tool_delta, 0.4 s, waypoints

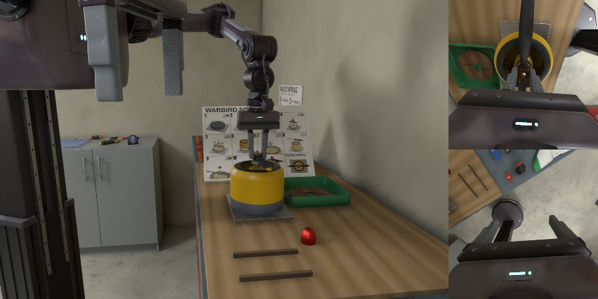R -79 4 324, 0 100 0, -30 0 -95, 110. L 92 201 858, 0 100 0, -100 0 -8, 25. Base. Camera 374, 0 21 98, 100 1 0

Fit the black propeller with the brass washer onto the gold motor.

R500500500 L500501505500500500486 B500500500
